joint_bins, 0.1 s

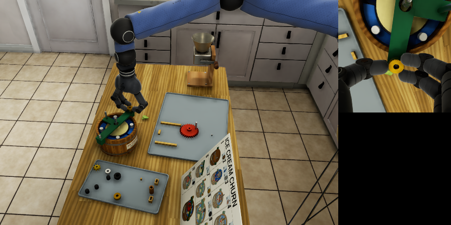R joints 89 31 -99 73 -80 2 148, 918 -253 120, 0 0 -100, 96 -27 0, 17, tips 0 -21 158, 15 19 160, -15 18 160. Torso joints 873. Base. Camera 581 627 947, 14 -73 -67, -98 -20 1

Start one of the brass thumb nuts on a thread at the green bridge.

130 128 125 128 130 129 99 40 128 127 127 128 129 127 128 130 127 128 128 128 128
